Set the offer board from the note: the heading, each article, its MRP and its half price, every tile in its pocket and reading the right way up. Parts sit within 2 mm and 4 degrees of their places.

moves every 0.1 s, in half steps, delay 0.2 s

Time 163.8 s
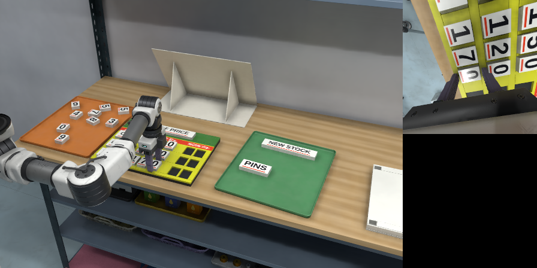C533 R460728545500600500536500593054e430677460

R498470501
R493468511500504500500
R485472519500510500500
R474478533500516500500
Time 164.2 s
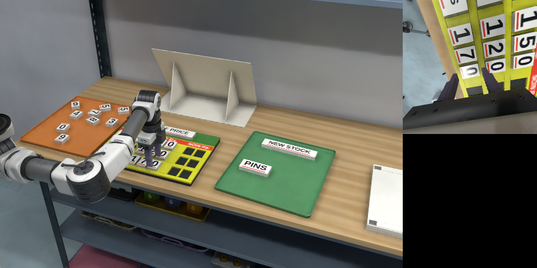C533 R459722545500600500536500593054e430675460

R464484549500522500500
R453492563500530500500
R444496571500534500500
R444498575500536500500
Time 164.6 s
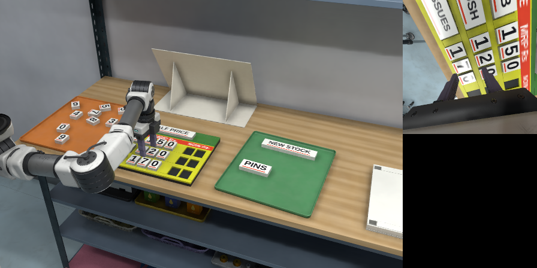C533 R453718553500600500549500587054e432671465

R444498575502536500500
R441500577502536500500
R441500577500536502500
R442500575500536502500
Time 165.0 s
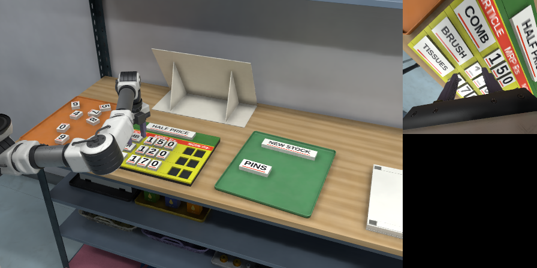C533 R440717570500600500571500571054e436667478

R444500575502536500500
R444500575502536500500
R442500575500536500500
R441500577500536500500
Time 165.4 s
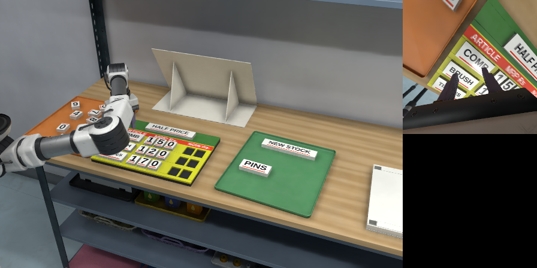C533 R428718586500600500587500549054e438663495

R443498577502536500500
R442500575502534500500
R442500575502534500500
R442502575500536500500
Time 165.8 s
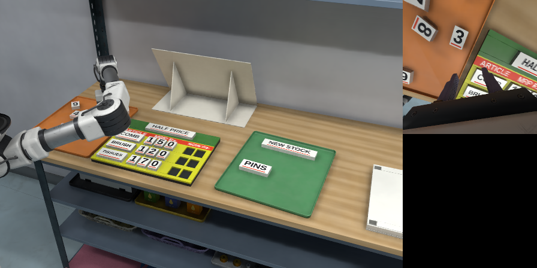C533 R415717603500600500597500523054e437659513

R444504575500536500500
R444508575502536500500
R444512575502536500500
R447516570500534500500
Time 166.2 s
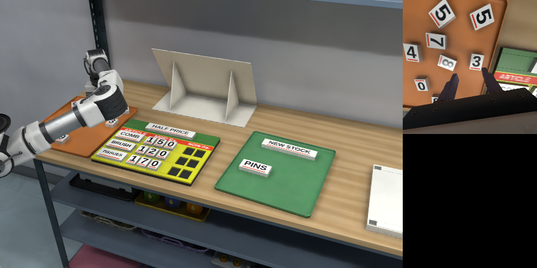C533 R403718619500600499600500496054e432657532

R451516562500530500500
R462516551502522500500
R471514536502516500500
R482510523502512500500
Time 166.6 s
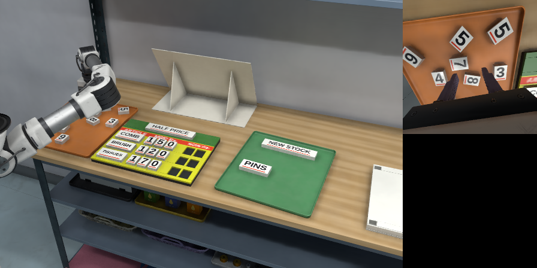C533 R391722634500600499596500472054e424658549

R491506514
R496502507500502500500
hold
R500500500
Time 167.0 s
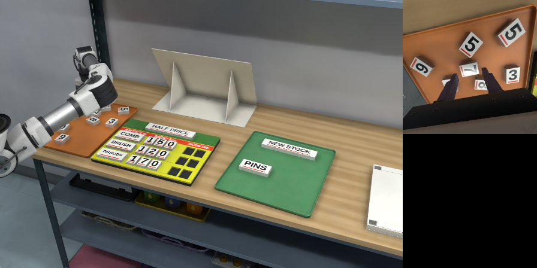C533 R388724639500600500594500465054e420660554

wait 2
R500510500
R500520500500502500500
R500524500
R498524500
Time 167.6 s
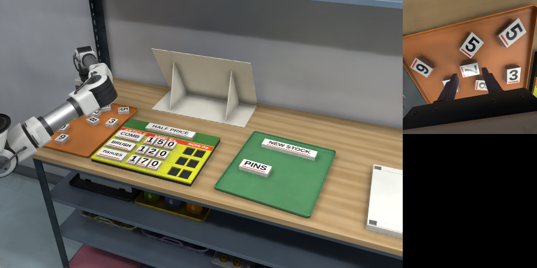C533 R388724639500600500594500465054e420660555

R499518498
R500512500e504512499
R502506500
hold
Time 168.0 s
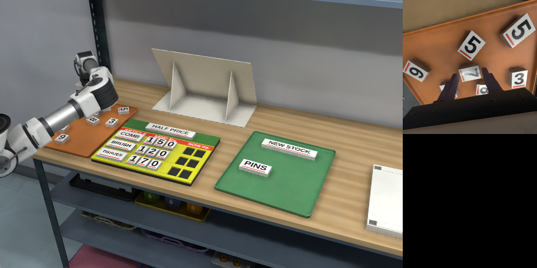C533 R388729639500600500593500464054e420662555

hold
R500500500500500500481
hold
hold
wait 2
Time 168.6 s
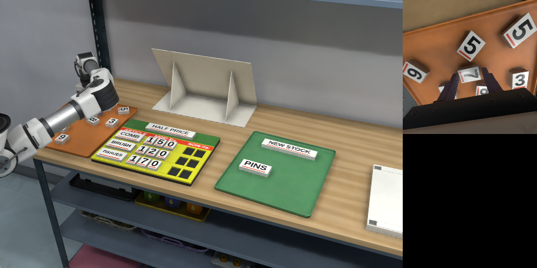C533 R388730639500600500593500464054e421664555

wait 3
R500492500
R500484500
R500474500
R500466498
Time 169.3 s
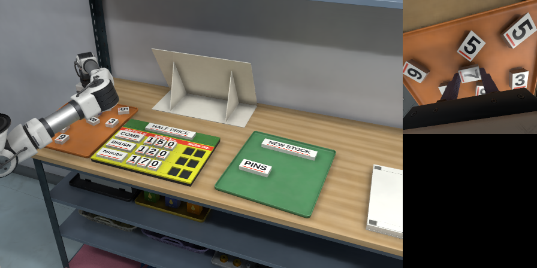C533 R388730639500600500593500464045e421663555

R510464492500496500500
R520468484500490500500
R537476474500484500500
R551484465500478500500
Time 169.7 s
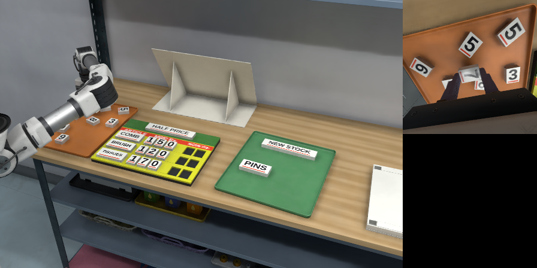C533 R389723638500600500594500465045e421660554

R566490456500472500500
R576494448500466500500
R581498443500464500500
R581500441499464498500
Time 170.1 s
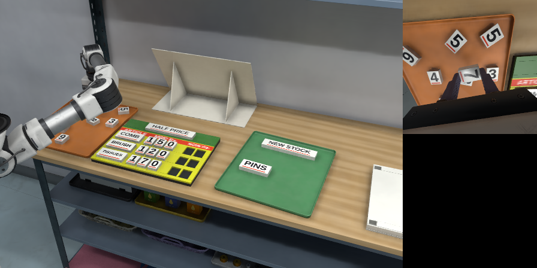C533 R399719631500600500598500481045e426659544

R581500441499464498500
R581500443500464500500
R581500443500464500500
R581500443498464500500
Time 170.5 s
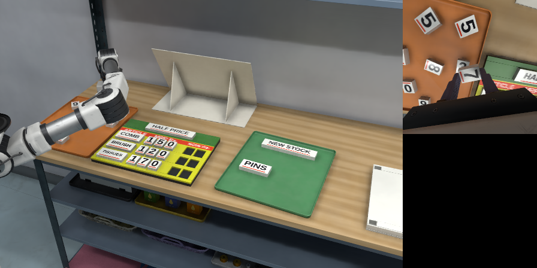C533 R417718618500600500600500509045e433660529

R581500443498464500500
R583502443500464500500
R583502443500466500500
R581500443500466498500
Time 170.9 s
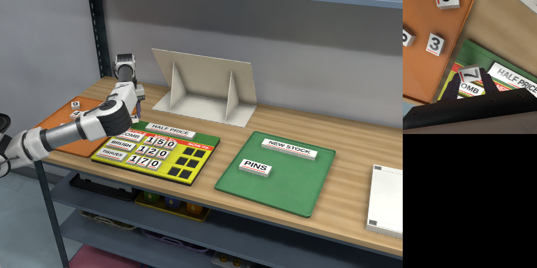C533 R435718605500600500593500535045e437663515

R581498443500464498500
R581500443498464500500
R581500443498464500500
R581500443500464498500
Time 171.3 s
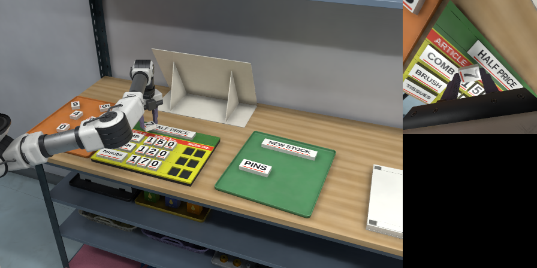C533 R453718593500600501581500559045e439665504

R581500443500464498500
R579502442498464500500
R574504447498466500500
R569506452500470500500
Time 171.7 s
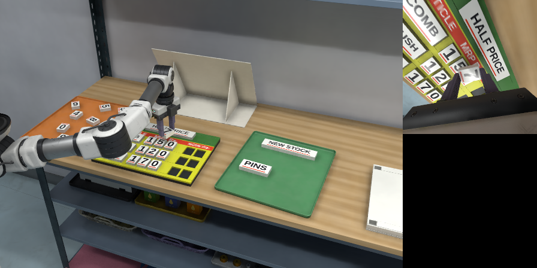C533 R470718580500600500562500579045e439667496

R554510461500476498500
R539512472500482498500
R526510484500488500500
R515508489500494500500
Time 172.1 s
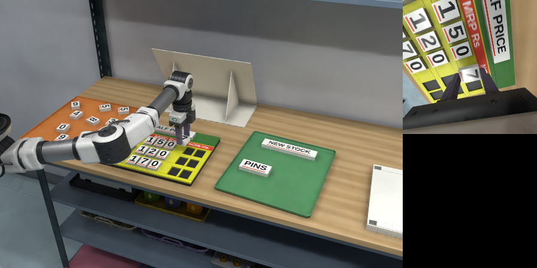C533 R485720570500600500542500591045e439670493

R507508496
R502508499
R500506502
hold
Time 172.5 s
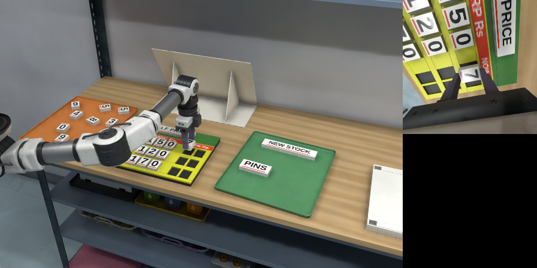C533 R489722567500600500537500593045e440671492

hold
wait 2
R498508500
R498516500
R500518500
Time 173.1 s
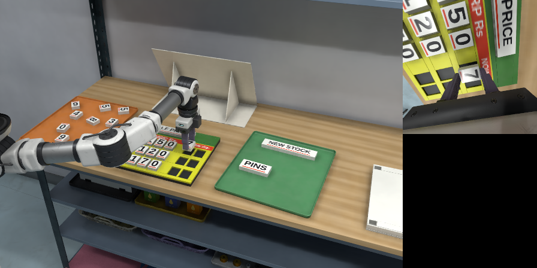C533 R489723567500600500537500593045e440671492

R500514500
R500510500
R500510498
R500510498
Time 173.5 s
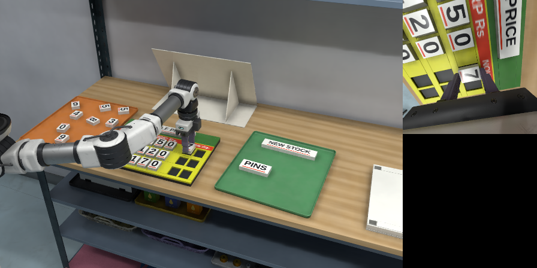C533 R489726567500600500537500593045e440673492

R500508500
hold
hold
R500502500500498500515
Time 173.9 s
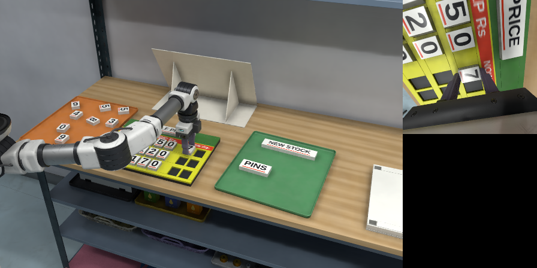C533 R489728567500600500537500593045e440674491

R500502500500500500509
hold
R500502500500500500500
hold
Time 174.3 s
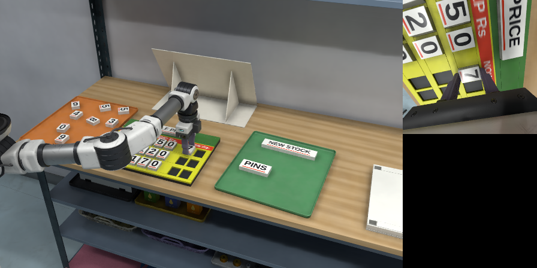C533 R489728567500600500537500593052e440674491

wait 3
R500492500
R500484500
R500474500
R498470501
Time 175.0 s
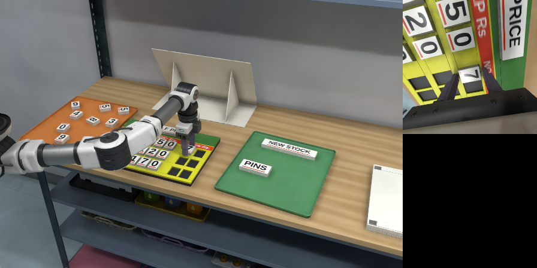C533 R489728567500600500537500593054e440674491

R491470510500504500500
R483472521500508500500
R470478534500512500500
R456484547500518500500
